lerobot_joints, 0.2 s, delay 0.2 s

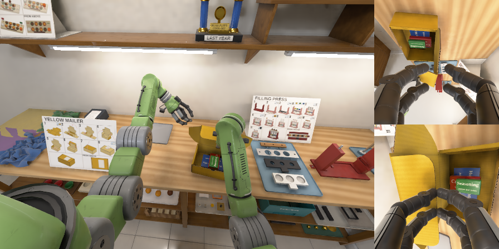R joints -23 6 52 74 33 -129 -114, 609 -26 216, 53 0 -85, -85 4 -53, 0, tips 19 -5 147, 18 7 147, -18 5 146, -18 -6 146. L joints 14 51 34 22 101 -142 -120, 678 168 264, 4 -69 -72, 100 5 0, 23, tips 18 20 146, 18 -20 147, -18 -20 146, -18 20 146. Torso joints 707. Base. Camera 114 23 741, 72 19 -66, 26 -97 0
{"right_j1.pos": -23.5, "right_j2.pos": 6.3, "right_j3.pos": 52.5, "right_j4.pos": 73.9, "right_j5.pos": 33.4, "right_j6.pos": -128.6, "right_j7.pos": -114.3, "right_grip.pos": 0, "right_thumb_x.pos": 18.5, "right_thumb_y.pos": -4.8, "right_thumb_z.pos": 146.5, "right_index_x.pos": 18.4, "right_index_y.pos": 6.7, "right_index_z.pos": 146.9, "right_middle_x.pos": -18.4, "right_middle_y.pos": 5.5, "right_middle_z.pos": 146.4, "right_ring_x.pos": -18.4, "right_ring_y.pos": -6.0, "right_ring_z.pos": 146.4, "left_j1.pos": 13.7, "left_j2.pos": 51.4, "left_j3.pos": 33.7, "left_j4.pos": 22.3, "left_j5.pos": 101.4, "left_j6.pos": -141.6, "left_j7.pos": -119.9, "left_grip.pos": 19, "left_thumb_x.pos": 18.5, "left_thumb_y.pos": 19.6, "left_thumb_z.pos": 146.4, "left_index_x.pos": 18.4, "left_index_y.pos": -19.8, "left_index_z.pos": 147.0, "left_middle_x.pos": -18.4, "left_middle_y.pos": -20.1, "left_middle_z.pos": 146.3, "left_ring_x.pos": -18.4, "left_ring_y.pos": 19.6, "left_ring_z.pos": 146.4, "t1.pos": 707.0, "forward.pos": 0.0, "left.pos": 0.0, "turn_left.pos": 0.0}

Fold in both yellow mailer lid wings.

{"right_j1.pos": -22.9, "right_j2.pos": 2.6, "right_j3.pos": 52.3, "right_j4.pos": 76.5, "right_j5.pos": 33.4, "right_j6.pos": -126.5, "right_j7.pos": -115.3, "right_grip.pos": 0, "right_thumb_x.pos": 18.5, "right_thumb_y.pos": 5.8, "right_thumb_z.pos": 141.5, "right_index_x.pos": 18.4, "right_index_y.pos": -8.9, "right_index_z.pos": 139.3, "right_middle_x.pos": -18.4, "right_middle_y.pos": -8.9, "right_middle_z.pos": 139.0, "right_ring_x.pos": -18.4, "right_ring_y.pos": 9.3, "right_ring_z.pos": 139.0, "left_j1.pos": 13.7, "left_j2.pos": 50.9, "left_j3.pos": 34.4, "left_j4.pos": 22.4, "left_j5.pos": 101.7, "left_j6.pos": -141.8, "left_j7.pos": -119.6, "left_grip.pos": 19, "left_thumb_x.pos": 18.4, "left_thumb_y.pos": 19.8, "left_thumb_z.pos": 146.4, "left_index_x.pos": 18.4, "left_index_y.pos": -20.3, "left_index_z.pos": 146.6, "left_middle_x.pos": -18.4, "left_middle_y.pos": -20.5, "left_middle_z.pos": 146.2, "left_ring_x.pos": -18.4, "left_ring_y.pos": 19.9, "left_ring_z.pos": 146.5, "t1.pos": 706.9, "forward.pos": 0.1, "left.pos": 0.1, "turn_left.pos": 0.0}
